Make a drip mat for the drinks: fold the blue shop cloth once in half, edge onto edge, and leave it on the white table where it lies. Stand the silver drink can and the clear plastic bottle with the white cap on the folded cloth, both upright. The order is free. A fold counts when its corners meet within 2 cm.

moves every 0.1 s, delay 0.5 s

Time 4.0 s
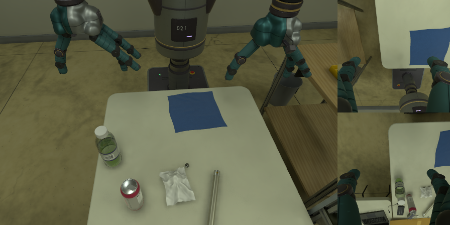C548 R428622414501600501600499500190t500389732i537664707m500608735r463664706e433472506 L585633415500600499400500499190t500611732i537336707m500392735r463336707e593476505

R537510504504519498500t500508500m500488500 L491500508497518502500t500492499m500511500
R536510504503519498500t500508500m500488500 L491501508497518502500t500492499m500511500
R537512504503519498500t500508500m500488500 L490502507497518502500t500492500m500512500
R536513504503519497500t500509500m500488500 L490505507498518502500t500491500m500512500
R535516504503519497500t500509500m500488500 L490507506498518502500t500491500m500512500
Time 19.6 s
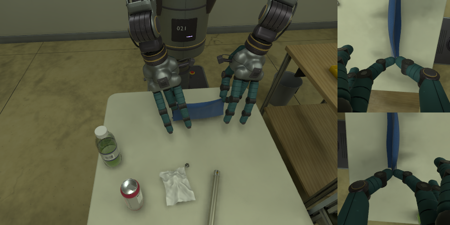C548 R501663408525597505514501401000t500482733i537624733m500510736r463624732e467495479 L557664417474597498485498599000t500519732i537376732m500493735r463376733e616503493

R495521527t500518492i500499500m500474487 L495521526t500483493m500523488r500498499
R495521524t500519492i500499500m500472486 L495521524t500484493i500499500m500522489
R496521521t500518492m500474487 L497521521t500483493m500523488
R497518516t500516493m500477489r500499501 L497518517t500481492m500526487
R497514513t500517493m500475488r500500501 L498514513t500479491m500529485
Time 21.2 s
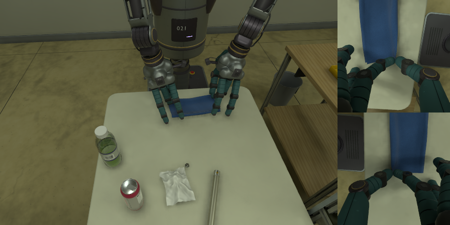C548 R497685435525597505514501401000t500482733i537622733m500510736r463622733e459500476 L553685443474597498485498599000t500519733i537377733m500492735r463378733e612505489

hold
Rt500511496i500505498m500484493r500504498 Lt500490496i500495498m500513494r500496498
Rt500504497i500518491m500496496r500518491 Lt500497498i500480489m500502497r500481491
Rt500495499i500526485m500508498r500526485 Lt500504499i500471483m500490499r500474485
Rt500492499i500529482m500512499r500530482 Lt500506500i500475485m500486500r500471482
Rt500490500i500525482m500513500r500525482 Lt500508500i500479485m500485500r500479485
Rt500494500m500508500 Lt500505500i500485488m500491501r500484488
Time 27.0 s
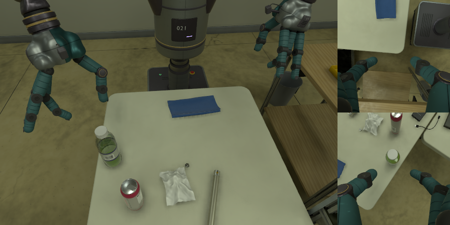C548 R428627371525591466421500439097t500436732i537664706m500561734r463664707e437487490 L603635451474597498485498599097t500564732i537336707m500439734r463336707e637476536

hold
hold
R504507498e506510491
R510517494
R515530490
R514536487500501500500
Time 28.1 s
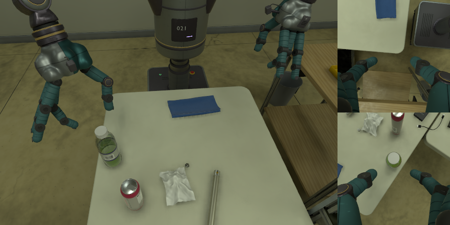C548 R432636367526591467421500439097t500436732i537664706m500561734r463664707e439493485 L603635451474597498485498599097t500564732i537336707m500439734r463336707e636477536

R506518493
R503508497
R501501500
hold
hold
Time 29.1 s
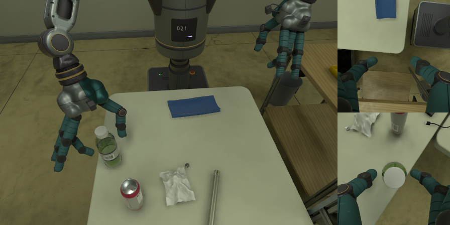C548 R439660357525591466420500440097t500436732i537664706m500561734r463664707e441513473 L603635451474597498485498599097t500564732i537336707m500439734r463336707e636477536

Rt500505500m500495500
Rt500505500m500495500
Rt500505500m500495500
Rt500505500m500495500
Rt500505500m500495500
Rt500505500m500495500
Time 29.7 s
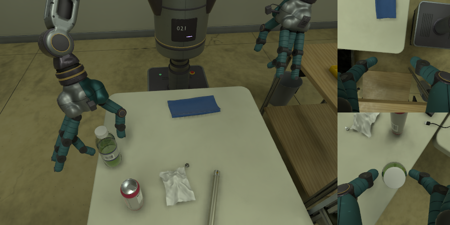C548 R439661357525591466420500440087t500440732i537664706m500556734r463664707e441513473 L603635451474597498485498599097t500564732i537336707m500439734r463336707e637477536

Rt500505500m500495500
Rt500506500m500495500
Rt500506500m500495500
Rt500501500m500499500
Rt500507498i500496504m500488497r500497502
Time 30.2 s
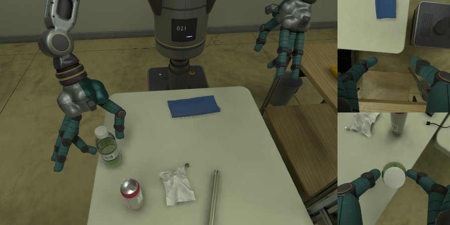C548 R439661357525591466420500440073t500447732i537664706m500549735r463664707e441513473 L603635451474597498485498599097t500564732i537336707m500439734r463336707e637477536

Rt500515496i500490508m500475493r500493506
Rt500522494i500490508m500466490r500490508
R500492501i500490508r500490508
R500481501t500522494i500490507m500467490r500490508
R503468503i500490507r500490507
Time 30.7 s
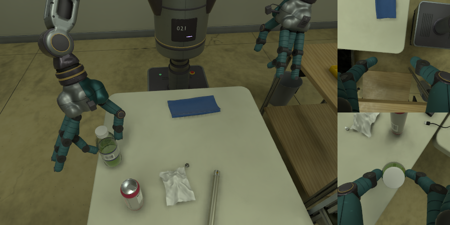C548 R439661357525591466420500440067t500451732i537664706m500547735r463664707e441513473 L603635451474597498485498599097t500564732i537336707m500439734r463336707e637477536

R508460507i500489507r500489507
R519463515500499500500i500489507r500489507
R531475525i500489506r500489507e519471513
R542488533i500489506r500489506
R546494536501498500500i500489506r500490505
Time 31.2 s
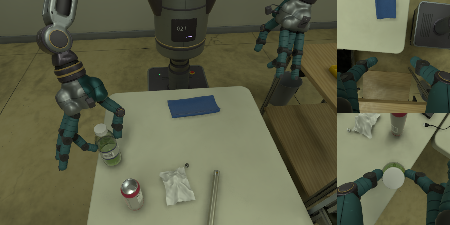C548 R440654358525590466420500440063t500453732i537647720m500544734r463649719e441508475 L603635451474597498485498599097t500564732i537336707m500439734r463336707e637477536

R546496537i500490505r500493504
R545496537r500493503 L500498501
R545496537 L500498501
R545496537502498500500
R546498537
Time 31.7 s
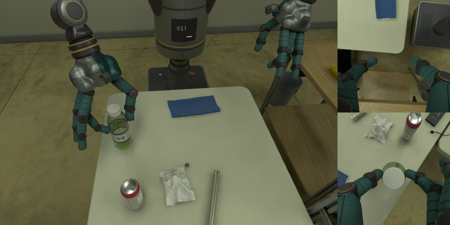C548 R457643370525590465421499439063t500453731i537632729m500544734r463632729e448491484 L603635451474597498485498599097t500564732i537336707m500439734r463336707e637477536

R546499536502498499500
R545500536502498499500
R545501536
R545502537
R545503536501498499500
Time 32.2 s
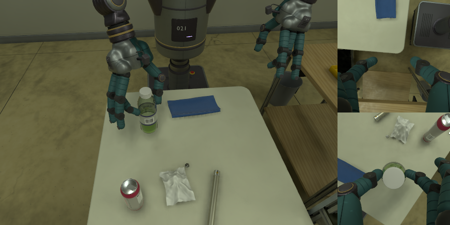C548 R481642389525590465422498438063t500453731i537625732m500544734r463625732e456479492 L603635451474597498485498599097t500564732i537336707m500439734r463336707e637477536

R544503536
R544504537502498499500
R544505537502498499500
R543506536
R541508534501498499500
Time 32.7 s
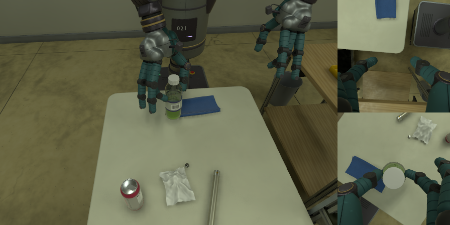C548 R503644405526590466422499437063t500453731i537625732m500544734r463625732e462474497 L603635451474597498485498599097t500564732i537336707m500439734r463336707e637477536

R537511531501498499500
R531513526
R523512520
R514507513501499499500
hold
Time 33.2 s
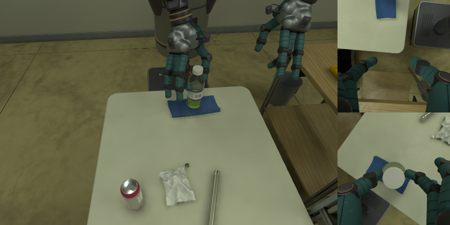C548 R527647423527591467424499435063t500453731i537625732m500544734r463625732e471472499 L603635451474597498485498599097t500564732i537336707m500439734r463336707e637477536

hold
R498498500
hold
hold
hold
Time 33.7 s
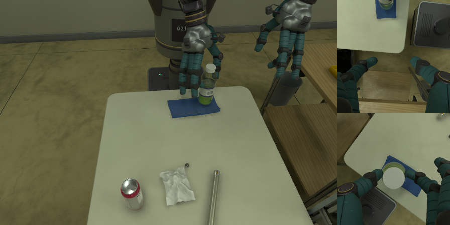C548 R541653433527591468425499434063t500453731i537625732m500544734r463625732e477475495 L603635451474597498485498599097t500564732i537336707m500439734r463336707e636477536

R498497501
hold
R498498501499500500500
hold
hold
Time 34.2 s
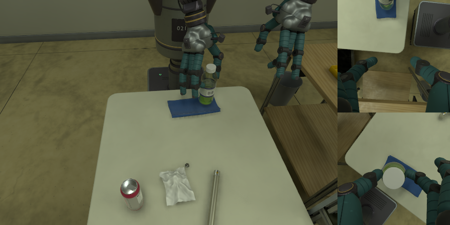C548 R541653433528591469425500434063t500453731i537625732m500544734r463625732e476476495 L603635451474597498485498599097t500564732i537336707m500439734r463336707e637477536

R498505501
R498513500
R497517500
R498515500
R498507500
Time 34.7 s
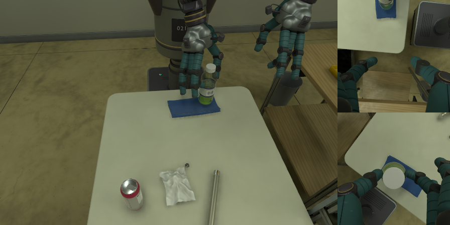C548 R541653433528591468425500434063t500453731i537625732m500544734r463625732e475476495 L603635451474597498485498599097t500564732i537336707m500439734r463336707e637477536

R499501501
hold
hold
R499501501
R499502501
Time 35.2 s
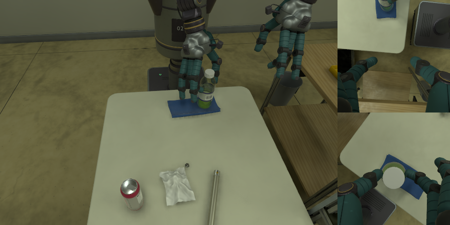C548 R540660433528591468425500434063t500453731i537625732m500545734r463625732e473482489 L603635450474597498485498599097t500564732i537336707m500439734r463336707e636477536

hold
hold
Rt500510498m500483496
Rt500499500m500499500
Rm500501500
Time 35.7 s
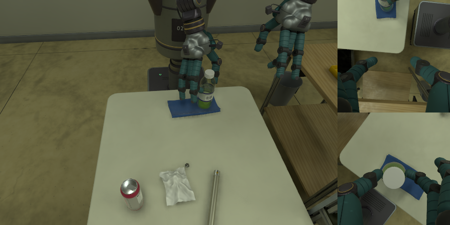C548 R540660433528590468425500434063t500453731i537625732m500545734r463625732e472482488 L603635451474597498485498599097t500564732i537336707m500439734r463336707e637477536

Rt500498500m500501500
Rt500498500m500501500
Rt500497500m500502500
Rt500491500i500516492m500508500r500516492
Rt500486500i500522488m500515500r500522488
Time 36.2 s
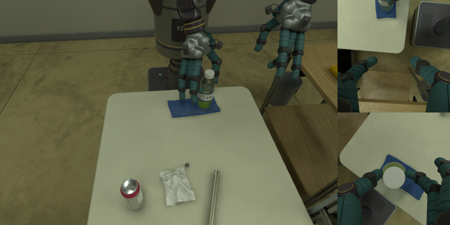C548 R540661433528590468425500434065t500452731i537625732m500546734r463625732e472482488 L603635451474597498485498599097t500564732i537336707m500439734r463336707e637477536

Rt500487500i500522487m500513500r500522487
Ri500521486m500508500r500521486
Ri500518487r500518487
Ri500514489r500513489
Rr500507494
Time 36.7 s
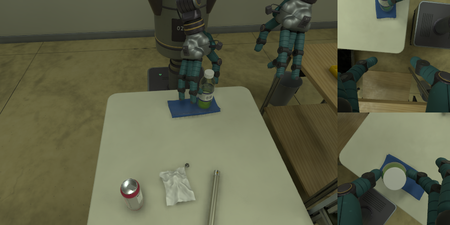C548 R540661433528591468425500434076t500447731i537632729m500551734r463633728e472483488 L603635451474597498485498599097t500564732i537336707m500439734r463336707e637477536

hold
Ri500504496r500506494
Ri500506495r500503497
R498492502
R496482503i500504496r500504496
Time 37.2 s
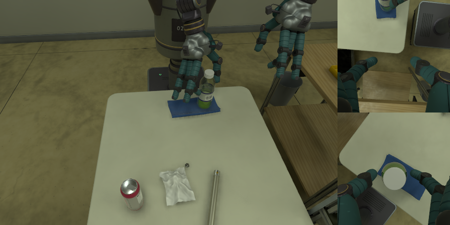C548 R540661433528591468425500434097t500436731i537661710m500562734r463660711e472483488 L603635451474597498485498599097t500564732i537336707m500439734r463336707e637477536

R495470505
R494461508
R492454508
R491452505500501500500
R486457498499502500500
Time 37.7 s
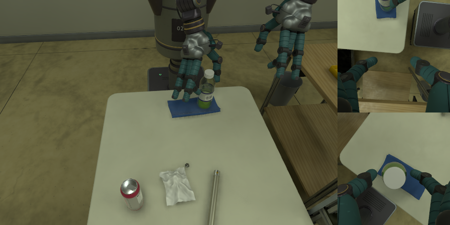C548 R540658433528590468425500434097t500436731i537665706m500562734r463661709e472480490 L603635450474597498485498599097t500564732i537336707m500439734r463336707e637477536

R477468484498503499500
R471480473497504498500
R471493469496504498500
R474500470496505498500
R475502470496505497500
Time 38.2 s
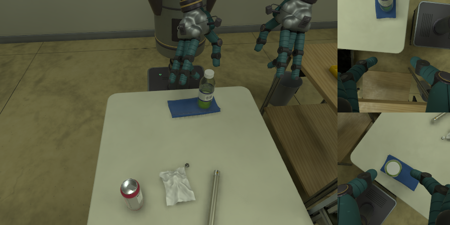C548 R535636435529590466424500435097t500436731i537665706m500562734r463661709e473462511 L603635451474596498485498599097t500564732i537336707m500439734r463336707e637477536

R472501466495505496500e460519479
R468502462494505496500e459521479
R466502459493506495500e455525479 Le505505498
R464503458493507495500e452528480
R464503459493506495500
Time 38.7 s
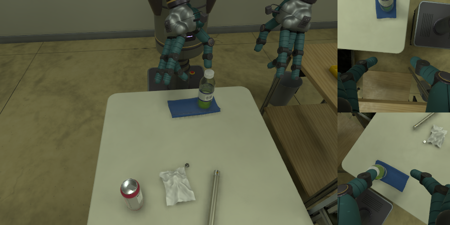C548 R523632422529587460420499441097t500436731i537665706m500562734r463661709e463463510 L603635450474597498485498599097t500564732i537336707m500439734r463336707e637477536

R463502459493506495500
R463503459493506495500
R463503460492507496500
R463503461492507496500
R463503461492506496500
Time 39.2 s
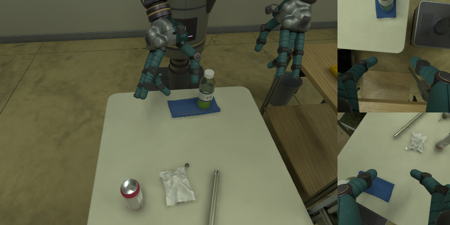C548 R504634399529580448413499450097t500436731i537665706m500562734r463661709e439475500 L603635451474597498485498599097t500564732i537336707m500439734r463336707e638477536

R461503461492506496500
R461503461492507496500
R461504462491507496500
R462503462491507497500
R463503464492506497500
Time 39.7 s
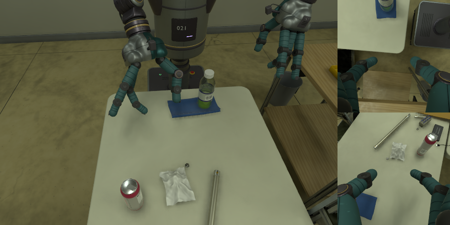C548 R485636377527572436408499460097t500436731i537665706m500562734r463661709e421489495 L603635451474597498485498599097t500564732i537336707m500439734r463336707e638477536

R468502467492506497500
R474502474493505498500
R482501483495504498500
R491498493
hold
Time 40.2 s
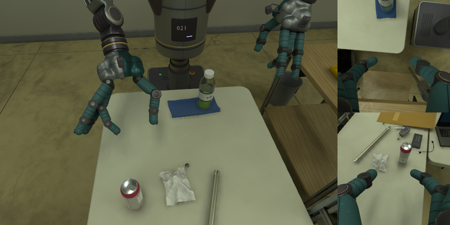C548 R464639356523563426405499470097t500436731i537665706m500562734r463661709e406506492 L603635451474597498485498599097t500564732i537336707m500439734r463336707e638477536

R500497501
hold
hold
hold
R502498501
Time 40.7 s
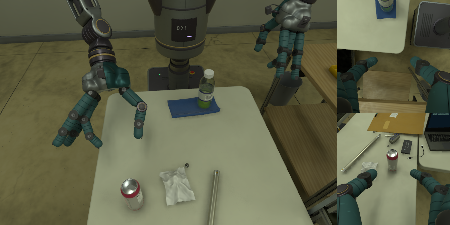C548 R456639348521558421403500475097t500436731i537665706m500562734r463661709e400515492 L603635451474597498485498599097t500564732i537336707m500439734r463336707e638477536

hold
hold
hold
R503504495
R507510488
R512517480
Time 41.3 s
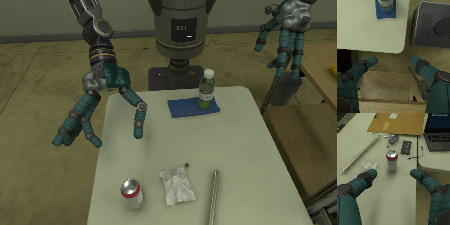C548 R456639348520557421403500475097t500436731i537665706m500562734r463661709e400515492 L603635451474597498485498599097t500564732i537336707m500439734r463336707e638477536

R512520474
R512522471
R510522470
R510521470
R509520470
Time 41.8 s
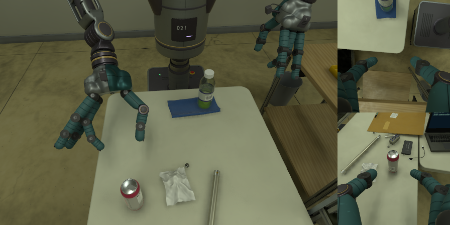C548 R458643344521558421403500475097t500436731i537665706m500562734r463661709e403520487 L603635451474597498485498599097t500564732i537336707m500439734r463336707e638477536

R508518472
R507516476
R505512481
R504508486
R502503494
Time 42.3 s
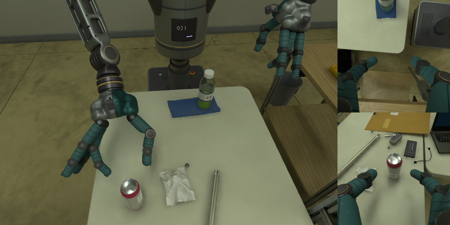C548 R464655328521558421403501475097t500436731i537665706m500562734r463661709e413536476 L603635451474597498485499599097t500564732i537336707m500439734r463336707e637477536

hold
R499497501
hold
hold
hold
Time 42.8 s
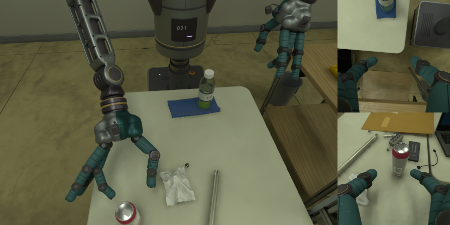C548 R466663317521558421403501475097t500436731i537665706m500562734r463661709e419546471 L603635451474597498485499599097t500564732i537336707m500439734r463336707e637477536

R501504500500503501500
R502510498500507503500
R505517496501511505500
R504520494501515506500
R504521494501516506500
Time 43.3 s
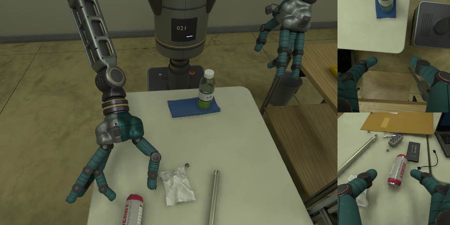C548 R467664316520557421403500476097t500436731i537665706m500562734r463661709e420546470 L603635451474597498485498599097t500564732i537336707m500439734r463336707e638477536

R503521494501515507500
R501519494500512506500
R502518495500508505500
R500517496 L499498501
R501514497 L499498501
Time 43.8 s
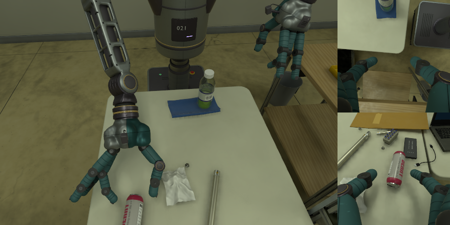C548 R468673314505559419400496491097t500436731i537665706m500562734r463661709e442546463 L603635450474597498485498599097t500564732i537336707m500439734r463336707e637477536

R498508499
hold
R499497502
hold
Rt500503500m500497500r500503497 L499498501
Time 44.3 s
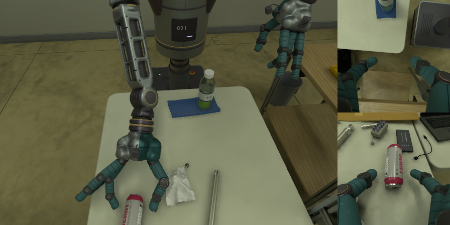C548 R468683310490560420401490505098t500436731i537665706m500562734r463661710e459554460 L603635451474597498485498599097t500564732i537336707m500439734r463336707e637477536

R499499501t500505500m500495500
hold
Rt500505500m500495500
Rt500505500m500495500
Rm500495500
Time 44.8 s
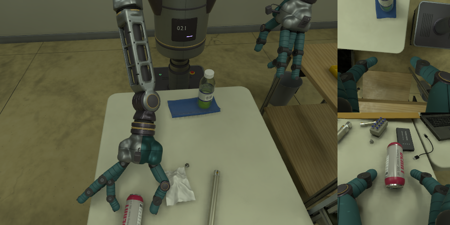C548 R468685310489559420401489505097t500436731i537665706m500562734r463661710e461556460 L603635451474597498485498599097t500564732i537336707m500439734r463336707e638477536

Rt500504500m500495500
Rt500505500m500495500
Rm500495500
Rt500504500m500495500
Rt500504500m500495500
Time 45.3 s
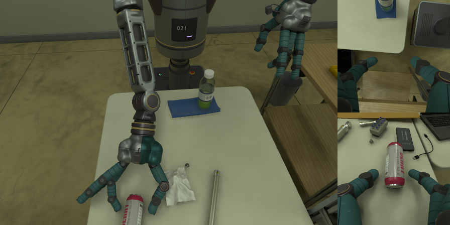C548 R468685310489560420401489505084t500442731i537665706m500555734r463660711e461557459 L603635451474597498485498599097t500564732i537336707m500439734r463336707e638477536

Rt500504500m500495500
Rt500504500m500495500
Rt500504500m500495500
Rt500504500m500500501
Rt500504500m500501500
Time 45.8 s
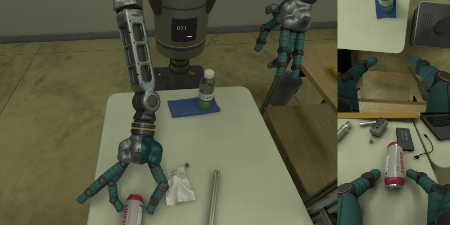C548 R468685310489560420401489505073t500447732i537665706m500549734r463660711e461557459 L603635451474597498485498599097t500564732i537336707m500439734r463336707e638477536

Rt500504500
Rt500504500
Rt500504500
Rt500504500
Rt500504500
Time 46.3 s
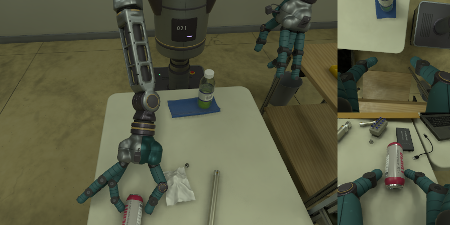C548 R467685310489560420401489505063t500452732i537665706m500543735r463660711e461557460 L603635451474597498485498599097t500564732i537336707m500439734r463336707e638477536

Rt500504501
Rt500504501
Rt500504500
Rt500506500
Rt500507497i500496504m500488497r500502498
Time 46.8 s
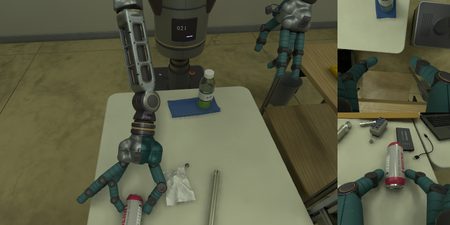C548 R468685310489560420401489505059t500458732i537665706m500545735r463660711e461557459 L603635451474597498485498599097t500564732i537336707m500439734r463336707e638477536

Rt500514495i500490508m500476493r500498502
Rt500520492i500490508m500465489r500493506
R499496502t500520493i500490508m500467490r500490508
R499487504502500498500i500490507r500490508
R499475506505500497500i500490507r500491506
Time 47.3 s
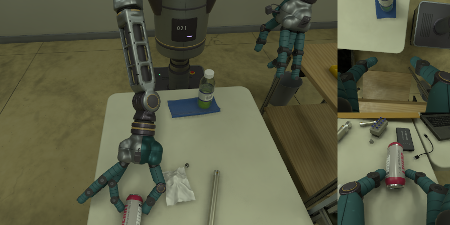C548 R468685310489560420401489505053t500463732i537664706m500545735r463659711e461557459 L603635451474597498485498599097t500564732i537336707m500439734r463336707e638477536

R498464507507500497500i500489507r500494504
R499461508507501497500i500489507r500495503
R498466509506501497500i500489506r500493504
R498472509506501498500i500489506
R497476509505501499500i500489506r500493504
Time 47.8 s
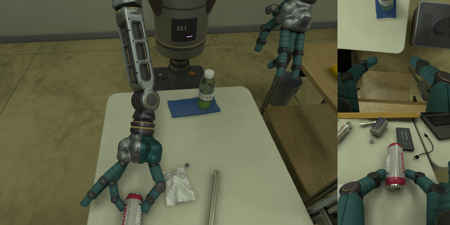C548 R468683310490561421401491505050t500464731i537650718m500543734r463648720e460555460 L603635450474597498485498599097t500564732i537336707m500439734r463336707e638477536

R501470508505502499500i500490505r500493503e569493510
R499466517508503499500
R501467527511504499500i500496502r500495502
R501469534514506499500i500498501r500493503
R502475540517507499500
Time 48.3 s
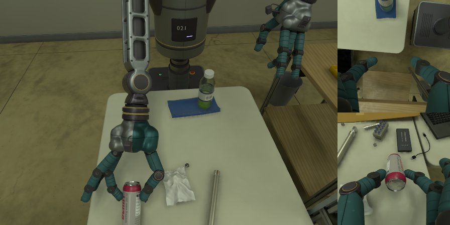C548 R468668314496571430400498504049t500464731i537632728m500542734r463637727e476535462 L603635451474597498485498599097t500564732i537336707m500439734r463336707e638477536

R503482544518507499500
R504486546518507499500
R504488548518507499500
R505488548519507499500
R506489548519506498500
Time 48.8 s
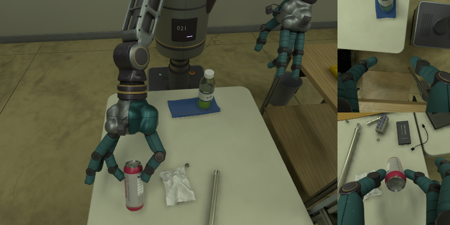C548 R470654328497584446401503510049t500464731i537625732m500542734r463627731e500525469 L603635451474597498485498599097t500564732i537336707m500439734r463336707e638477536

R507491547519506497500e503508498
R509493547519506496500
R512495547519506496500
R514496546519507495500
R517497546519507494500
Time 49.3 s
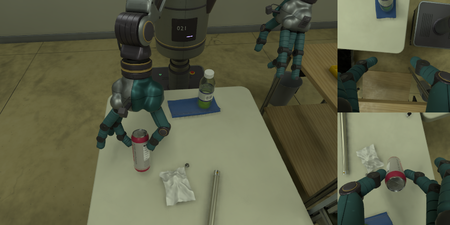C548 R474648353497597475403503524049t500464731i537625732m500542734r463625732e508520474 L603635451474597498485498599097t500564732i537336707m500439734r463336707e638477536

R518498546518507493500
R520500546518507493500e492512492
R520501545517507492500e494514492
R522503545517507492500e492514491
R522503545517508492500e491513491
